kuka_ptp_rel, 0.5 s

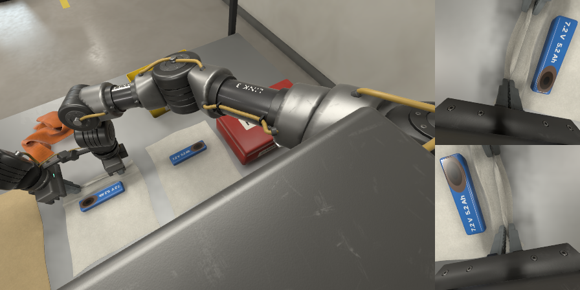R joints 73 -15 -95 57 -72 -10 69, 494 120 15, 0 14 -99, 100 0 0, 8. L joints 84 39 -113 97 -56 -4 57, 501 263 15, 0 -14 -99, -100 0 0, 2. Torso joints 764. Base. Head -31 61. Camera 105 -34 642, 42 -25 -87, -52 -86 0

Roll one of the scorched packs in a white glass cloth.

R: PTP_REL {A1 1.58, A2 2.02, A3 0.98, A4 8.94, A5 -1.35, A6 -4.51, A7 6.09}
R: GRIP(6.7)
L: PTP_REL {A1 1.80, A2 2.72, A3 0.89, A4 6.74, A5 -0.49, A6 -4.47, A7 2.68}
L: GRIP(0.0)
